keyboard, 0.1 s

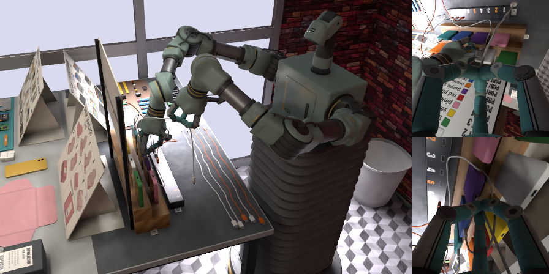R -182 915 1169, -24 97 -8, -96 -25 -12, 0, tips 0 -5 146, 7 3 146, -10 5 146. L -54 722 1074, -30 90 33, 64 44 -63, 0, tips 0 6 134, 8 -4 133, -5 -3 134. Base. Camera 1116, 2 59 81, 100 -3 0

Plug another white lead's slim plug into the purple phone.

R> f2 x1
